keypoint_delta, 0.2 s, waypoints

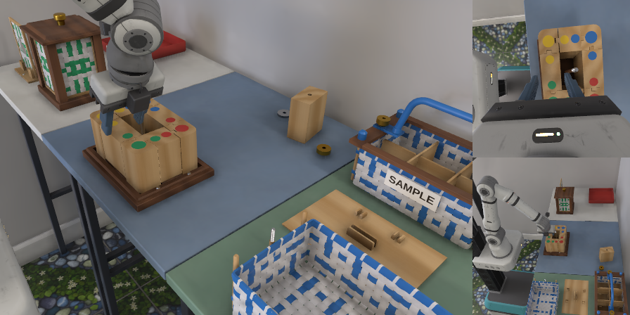R -198 387 666, -28 90 33, 76 0 65, 53. Base. Camera 517, 1 57 82, 100 -2 0

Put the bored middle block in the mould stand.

R510452504492500495512500509
